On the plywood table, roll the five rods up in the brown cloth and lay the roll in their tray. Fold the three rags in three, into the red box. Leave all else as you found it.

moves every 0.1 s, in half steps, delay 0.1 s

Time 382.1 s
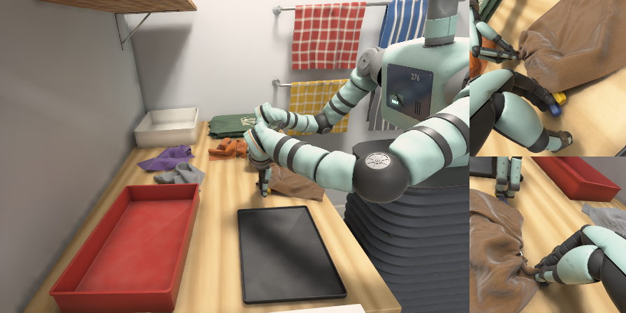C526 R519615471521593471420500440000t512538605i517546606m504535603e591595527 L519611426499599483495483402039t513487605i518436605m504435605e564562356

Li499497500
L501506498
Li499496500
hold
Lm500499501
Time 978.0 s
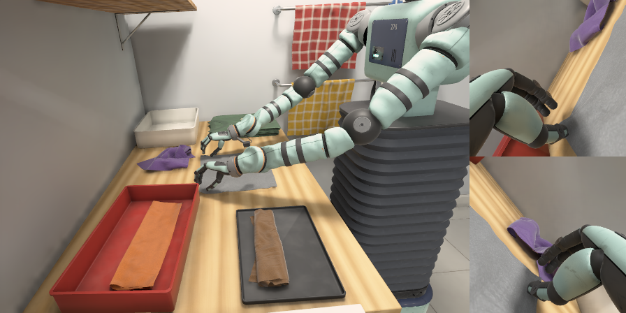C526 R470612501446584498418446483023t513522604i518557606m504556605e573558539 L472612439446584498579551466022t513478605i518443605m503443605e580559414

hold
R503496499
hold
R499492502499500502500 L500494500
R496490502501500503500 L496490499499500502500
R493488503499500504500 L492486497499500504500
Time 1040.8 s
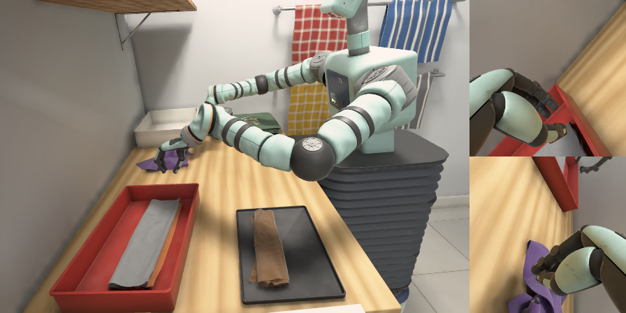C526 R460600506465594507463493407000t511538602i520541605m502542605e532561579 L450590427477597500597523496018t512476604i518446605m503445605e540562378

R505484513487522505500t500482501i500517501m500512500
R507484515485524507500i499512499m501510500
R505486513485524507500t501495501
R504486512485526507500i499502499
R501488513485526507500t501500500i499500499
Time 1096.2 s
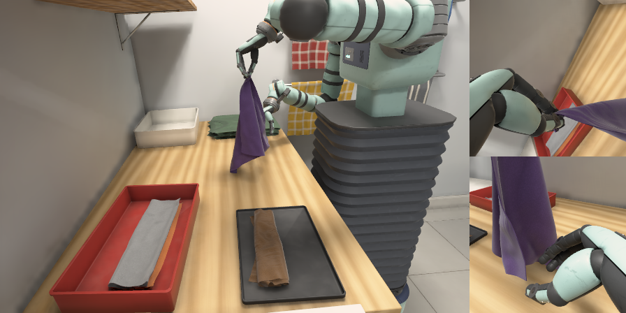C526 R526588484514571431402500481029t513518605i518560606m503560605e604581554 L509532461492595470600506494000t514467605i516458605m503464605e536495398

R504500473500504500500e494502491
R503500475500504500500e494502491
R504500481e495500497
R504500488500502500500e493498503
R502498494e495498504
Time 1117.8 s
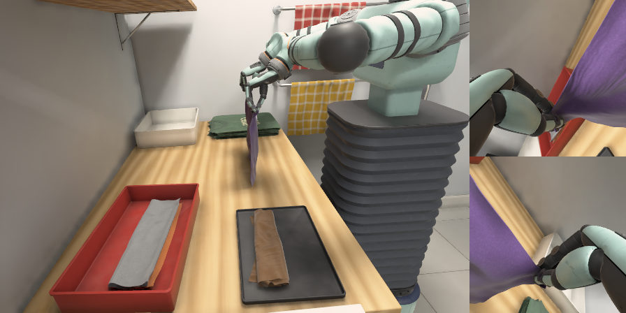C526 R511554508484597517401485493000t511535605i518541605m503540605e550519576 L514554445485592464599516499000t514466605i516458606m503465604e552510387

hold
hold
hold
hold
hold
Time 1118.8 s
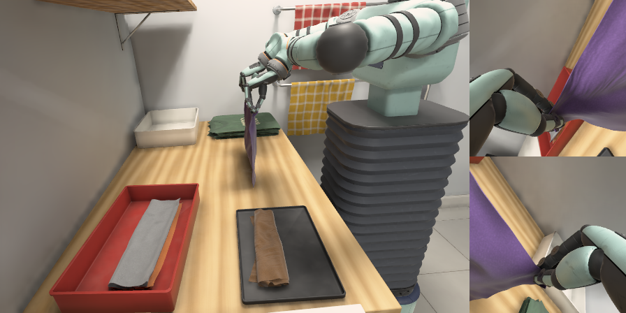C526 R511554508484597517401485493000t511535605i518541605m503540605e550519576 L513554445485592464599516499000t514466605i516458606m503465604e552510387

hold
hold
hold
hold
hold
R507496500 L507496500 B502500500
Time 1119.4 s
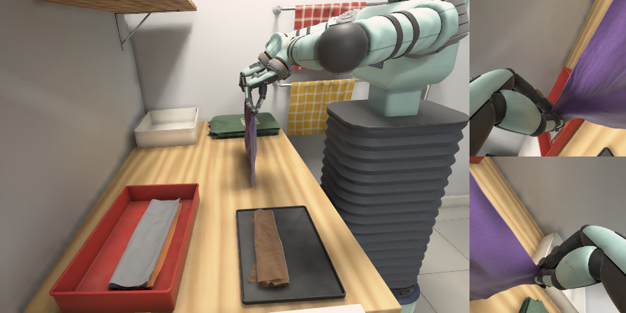C526 R511554508484597517401485493000t511535605i518541605m503540605e550519576 L513554445485592464599516499000t514466605i516458606m503465604e552510387

R514496500 L514496500 B505500500
R517498500 L517498500 B508500500
R519500501 L520500499 B511500500
R523498502 L523500502 B512500500
R526498501 L526498501 B512500500
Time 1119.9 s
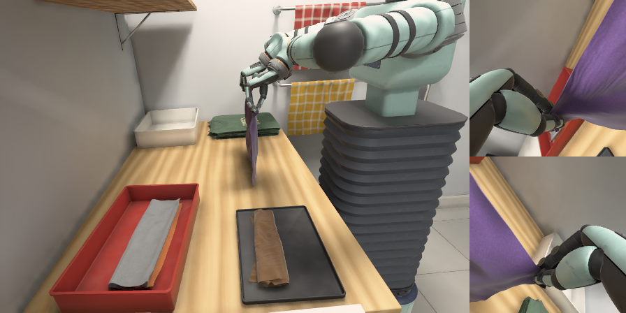C526 R511554508484597517401485493000t511535605i518541605m503540605e547519576 L514554445485592464599516499000t514466605i516458606m503465604e549510387

R529496501 L529496501 B512500500
R527496499 L526494501 B511500500
R520496499 L519496501 B508500500
R513496499 L512496501 B505500500
L509496501
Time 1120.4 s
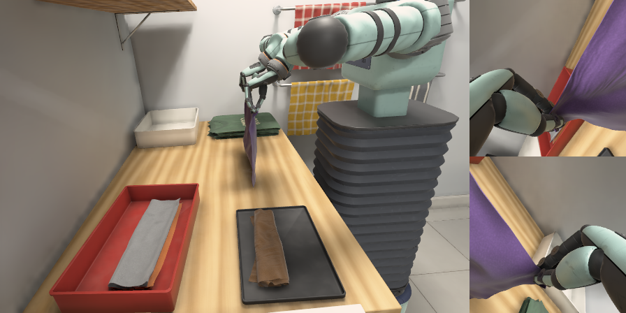C526 R511554508484597517401485493000t511535605i518541605m503540605e541518577 L513554445485592464599516499000t514466605i516458606m503465604e543507387

hold
hold
hold
hold
hold
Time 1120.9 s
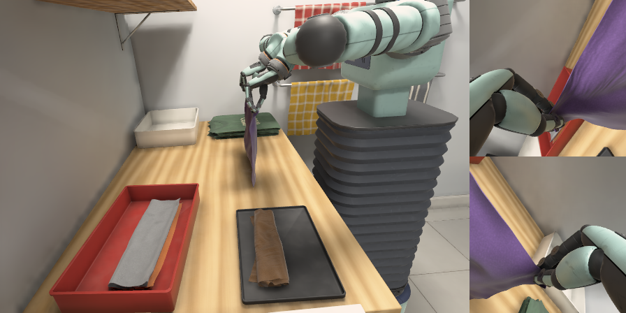C526 R511554508484597517401485493000t511535605i518541605m503540605e541518577 L514554445485592464599516499000t514466605i516458606m503465604e542507387

hold
hold
R494502501 L494502501
R483508500501500503500 L483508500502500501500
R472514498 L470512498
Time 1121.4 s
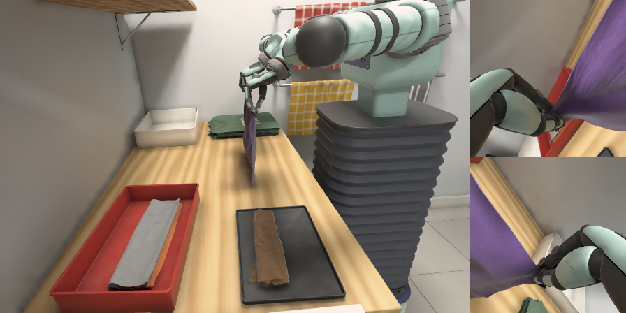C526 R510555508484597517401485493000t511535605i518541605m503540605e541519577 L513555445485592464599516500000t514466605i516458606m503465604e542508387

R464516499501500503500 L462518498502500504500
R463520501499500504500 L462522498
R464522499498500506500 L462520498502502504500
R464522499498500506500 L464522499503502507500
R465522498500500507500 L465522498503500507500
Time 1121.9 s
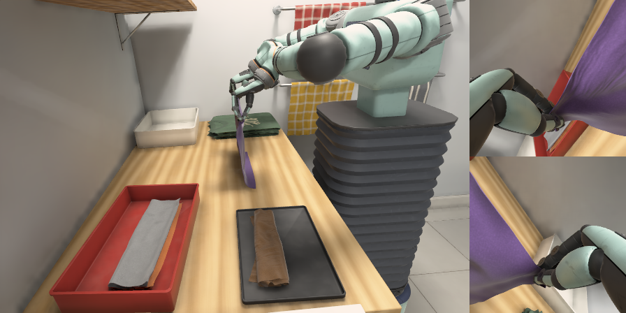C526 R500560507481597517402482493000t511535605i518541605m503540605e542523576 L502560445484592465598517500000t514467605i516458606m503465604e543515387

R465524498500500507500 L465524498503500507500
R464526499498500506500 L465526498503502507500
R467526499498500506500 L467526499502502508500
R470526498500500507500 L467526499503502507500
R468528500500500507500 L467528499503502507500
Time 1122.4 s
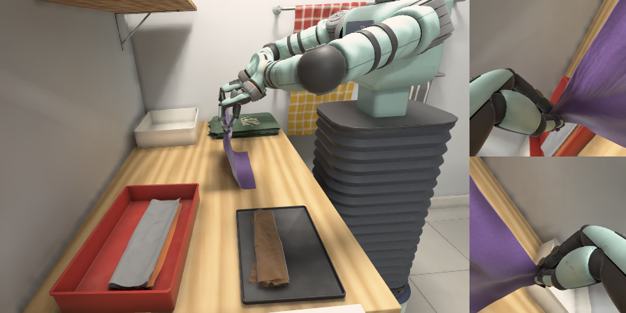C526 R489568507476596517403477494000t511535605i518541605m503540605e542527574 L491568445478592467597523500000t514467605i516458606m503465604e544520388

R468528500500498507500 L468530500503500507500
R468528497 L470530498503500507500
R467528499498500506500 L470528498503502507500
R468528500499500509500e496506485 L468528497503502507500
R470528498500500507500 L468528497504502508500
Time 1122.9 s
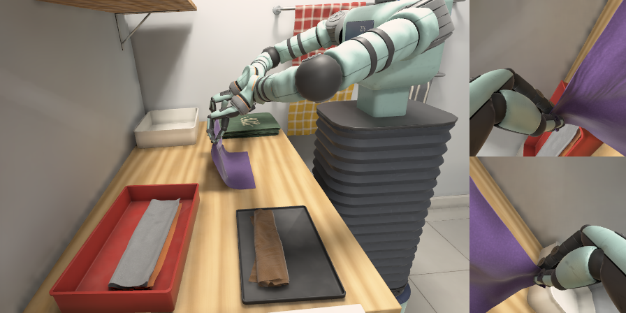C526 R479577507471594517404472494000t511535605i518541605m503540605e542531570 L481577444473591469596528499000t514467605i516458606m503465604e543524391

R470530498497500508500 L471530499503502509500
R471530499496498509500 L471532499503502509500e495510518
R471530499498498510500 L471530499503502509500
R471532499498500510500 L470530498503500509500
R471530499496500509500 L472532498503500509500
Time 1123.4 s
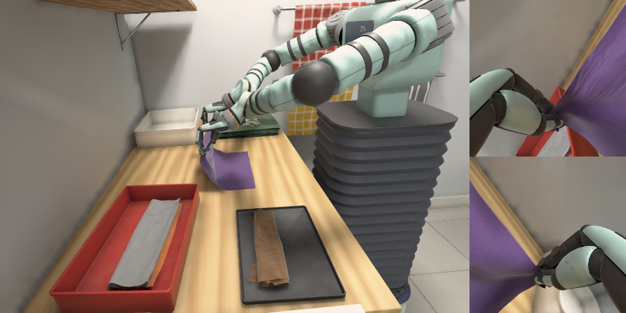C526 R470586506464592515407464493000t511535605i518541605m503540605e541534566 L472586444466590471594535499000t514467605i516458606m503465604e543528395

R471532499497498508500 L472532498505502511500
R473532501499498509500 L471532499505502511500
R473532501498498510500e498512472 L472532498503502509500
R474532499496498512500 L474532499502502511500
R474532499496500512500 L474532499504504512500
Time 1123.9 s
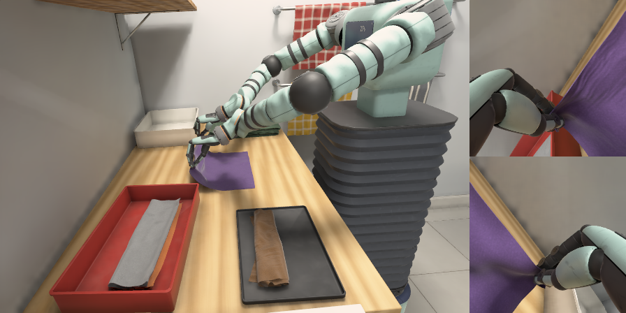C526 R461596506456589513410457493000t511535605i518541605m503540605e541539559 L463596444458587474590543500000t514466605i516457606m503465604e543534401

R474534499496500512500 L474534499505504513500
R474534499496498512500 L474536499505502513500
R474534499496498512500 L475534497505502513500
R476534500496500512500 L477532498505502511500
R483526500499500509500 L483526500503502509500
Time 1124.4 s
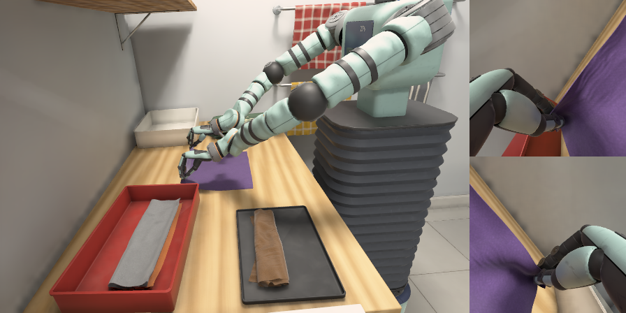C526 R452607506447584510416447494000t511535605i518541605m503540605e542545548 L454607443448583479585553499000t514466605i516457606m503465604e544542411

R490514500498500506500 L490516500503502507500
R497504501
L501498498
L503496499
hold
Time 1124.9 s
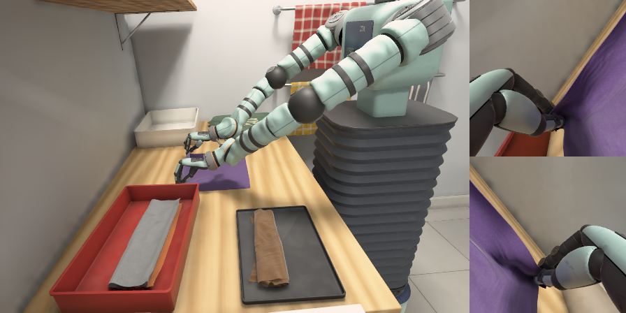C526 R449611506443581509418443494000t511535605i518541605m503540605e544548540 L451611443444581481582557499000t514466605i516457606m503465604e546545420

hold
hold
hold
R503494499
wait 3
R503496502501498503500t503519492i498488494m501497497 L503496499501500503500t500481492i500512495m501501498
R501496503t502506496i499498498m501505499 L501496498t499493496i501502498m500493500
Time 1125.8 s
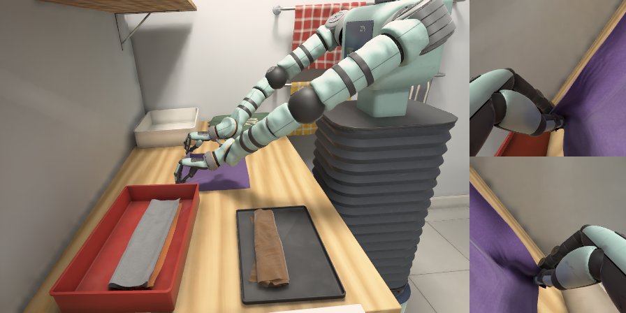C526 R449611506442581509418443494000t511535605i518541605m503540605e544548540 L451611443444581481582557499000t514466605i516457606m503465604e546545420

R501496503499498502500t501492499i500512501m500514501 L499496497501502503500t499507499i502490500m500483501
R499496502498498503500t501487500i500515501m500514501 L498496496502502504500t498512500i502487500m500481501
R498498503t503485501i499515500m500513501 L498498496502502504500t498514501i502487500m501484501
R498498503499500504500t501491500i500507499m500506500 L499498497502502504500t499508501i501493500
Rt500497500m500502500 L501496498t500503500i500498500m500497500
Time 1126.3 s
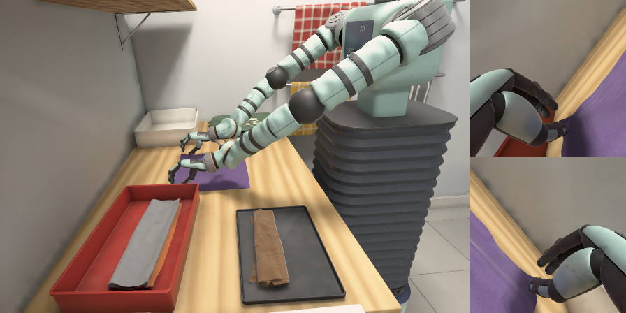C526 R447611507440580507420441494021t513523605i518556606m503556605e544548539 L449612443441579483580560499021t513477605i518444605m504444605e546546421

R502496501 L501496498502500501500
hold
R504496501 Lm500501500
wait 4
L504494498
L504492498
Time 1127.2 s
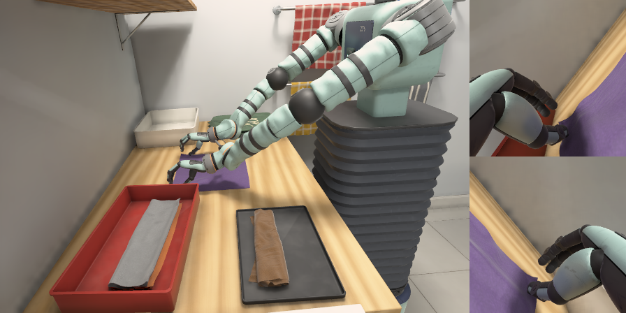C526 R447612507439579507420440494023t512522605i518557605m503557605e544548537 L449612443440579484580560499022t513478604i518443606m504444605e547547422

hold
hold
hold
R499492502499498502500 L500492500502502501500
R495488504496496502500 L497490498502504504500
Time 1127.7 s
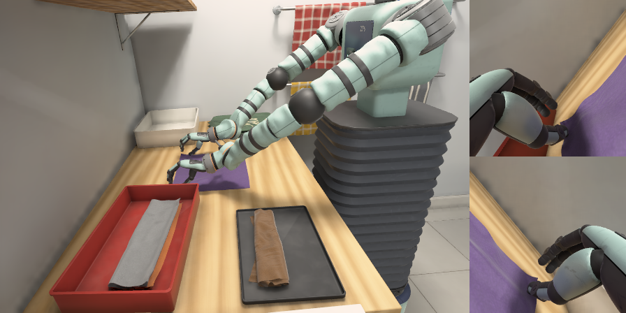C526 R447612507439579507421440494023t512522605i518557605m503557605e544548537 L449611442440579484580560499022t513478604i518443606m504444605e547546422

R494484505495498504500 L495486494505506506500
R493482507495498504500 L496482492507506505500
R497478508494496501500 L498478492507504500500
R502474508497498498500 L500474493507504497500
R504474508496498495500 L503472492506504495500e487472466
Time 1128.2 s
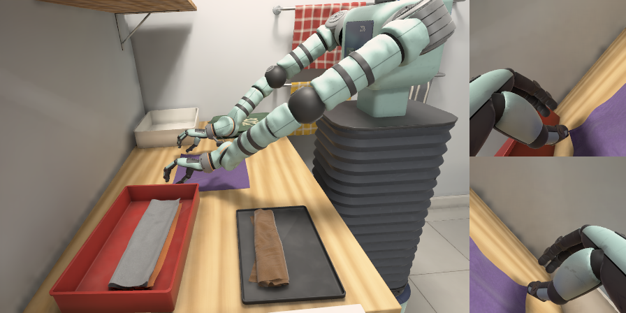C526 R444608508438578502422438494023t512522605i518557605m503557605e543547540 L447608441438578491578562499022t513478604i518443606m504444605e546545418

R505474506496496495500 L506474492505504493500e487470466
R505474506498496496500 L505474493503504495500
R504476508499498494500 L505474493505504496500
R504478505498498496500e491480516 L505480493505504496500
R503484502497498498500 L503486495
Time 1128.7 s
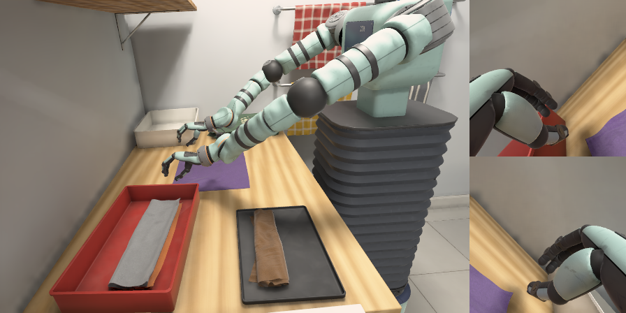C526 R445602510442581499419442494023t512522605i518557605m503557605e541542550 L447602439441581497581559499022t513478604i518443606m504444605e543538408

L504490498501502498500
hold
hold
L502496501
R504494501501500498500t500497500i500503501m500503500 L504496501t500503500i500497500m500497500
R515492503500500493500t500493500i500507501m500507500 L516494499502498494500t500507500i500493500m500493500
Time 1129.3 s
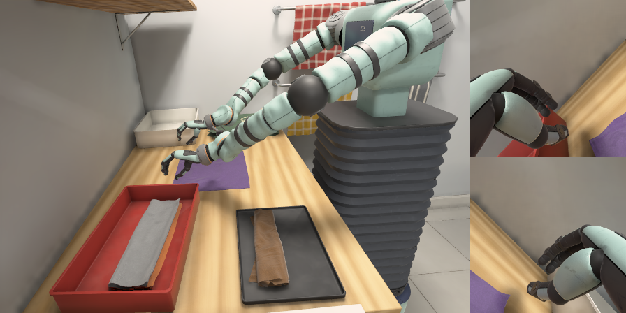C526 R445601510442582497418442494023t512522605i518557605m503557605e540540552 L447601439442582499582558498022t513478604i518443606m504444605e543536405

R527490507501502488500 L528490498502498487500t500506500
R542486510501502481500 L541486497501498481500
R551484511500502476500 L551486496500498476500
R555486512501502471500e495460543 L556486497501498471500e494452467
R557486513501502471500e494458537 L556486497501498471500e493450471
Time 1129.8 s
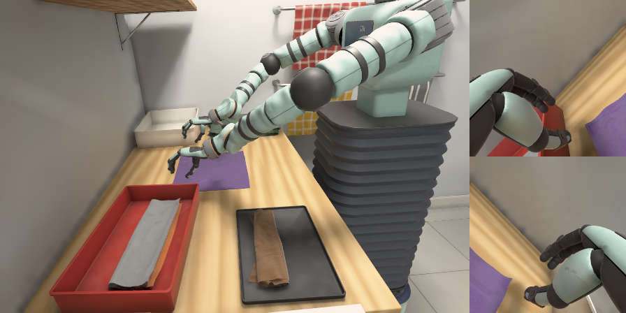C526 R454599512454589498411454495036t512515605i518564606m503564605e540535562 L456599438454589498589546500035t513485604i518436606m504437605e543530397

R554486513501502471500e497460532 L554486496502498472500e495454475
R555486512501502471500e498462528 L554486496502498472500
R555486512501502471500 L557486495502498470500
R552488512502500472500 L554486496501498471500
R541488507502500477500 L541488497500500478500
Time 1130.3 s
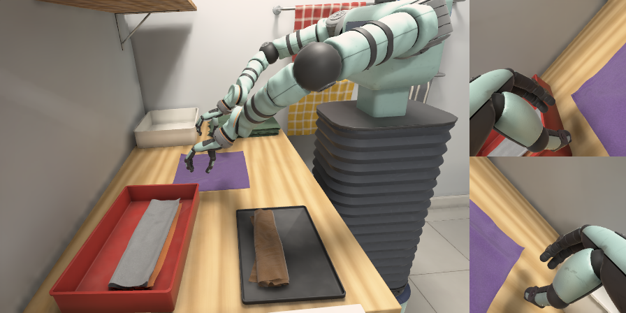C526 R470596515479598499402479497037t512515605i518564606m503564605e540525572 L472596437479598499598521503036t513485604i518436606m504437605e542517389

R530490506501502484500 L528492498501500484500
R515494503 L517496500
R504496501499500497500
hold
L501496498
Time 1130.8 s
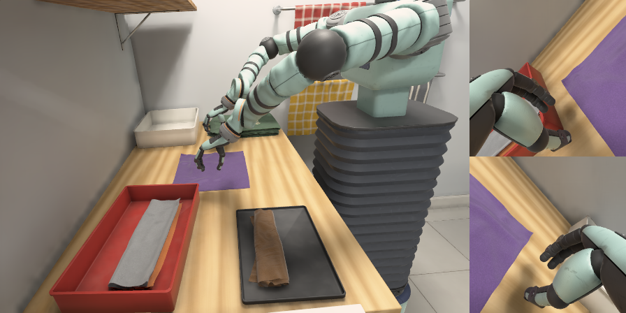C526 R476595517491600500400491497037t512515605i518564606m503564605e540521575 L479595437490600500599510503036t513485604i518436606m504437605e543513387

R503498499
hold
hold
R501500498 L500498500
hold
hold
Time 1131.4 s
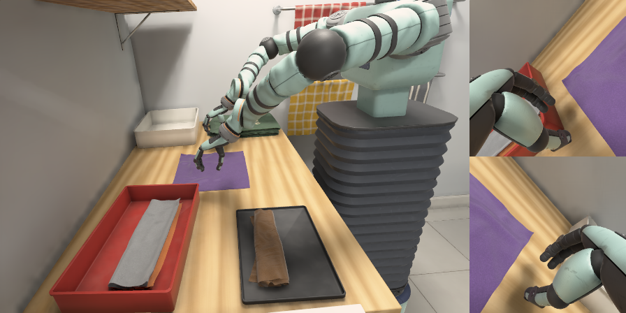C526 R476595516491600500400491497037t512515605i518564606m503564605e540521574 L478595437491600500600509503036t513485604i518436606m504437605e543513387

hold
R507504497 L507504505499500497500
R512512494499500497500 L512514508
R514520490501500496500 L515522513501500496500
R517526490501500496500 L519526515500500493500
R519530486499500494500 L521528515499500494500e494514520
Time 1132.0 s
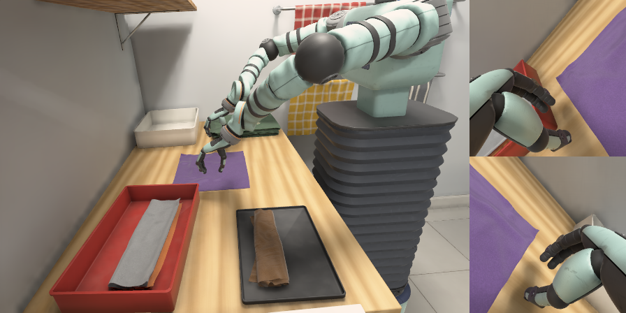C526 R478599515493600500400493497037t512515605i518564606m503564605e540523573 L480599439493600500600507503036t513485604i518436606m504437605e542515388

R519530486500500493500 L520530516499500494500
R518528488500500493500 L520530516500498493500
R518530488e497514483 L520530514500500493500
R513534492499500497500 L513534509
R507534493 L510534507
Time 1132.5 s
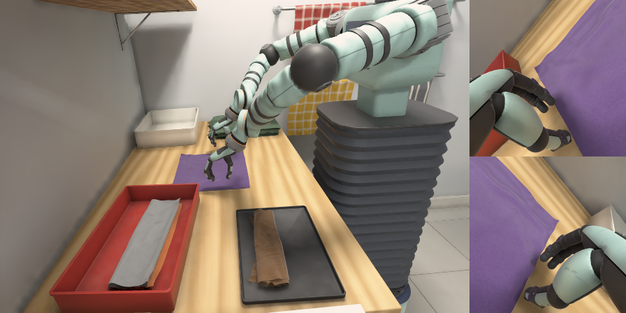C526 R483608512499600500400499497037t512515605i518564606m503564605e540528569 L486608443500600500600500504036t513485604i518436606m504437605e541520393

R504526498 L506526502
R503516499 L502518501
R504508501
hold
L503496499
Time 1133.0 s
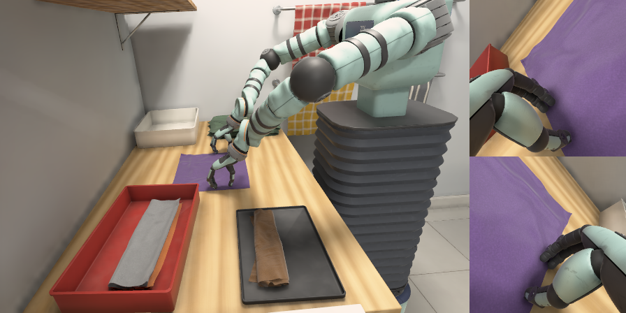C526 R484615511500600500400500497037t512515605i518564606m503564605e541532567 L486615444500600500600500503036t513485604i518436606m504437605e542525395

hold
R500496500
hold
L503498499
R503500499 L503500499
L502502501
